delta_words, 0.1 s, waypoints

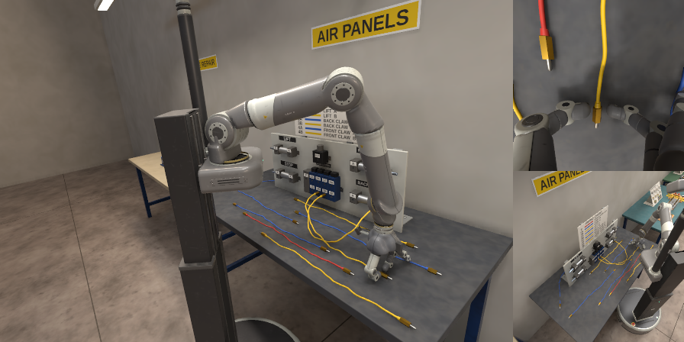R 377 693 817, 0 100 0, 81 0 59, 24, tips 0 -25 158, 30 125 157, 0 23 160, -30 125 157. Base. Camera 701, -3 31 95, 100 10 0

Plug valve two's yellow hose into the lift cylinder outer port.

R up 1 ccw 1 close 6t500504500m500495500r500500500 B500500500
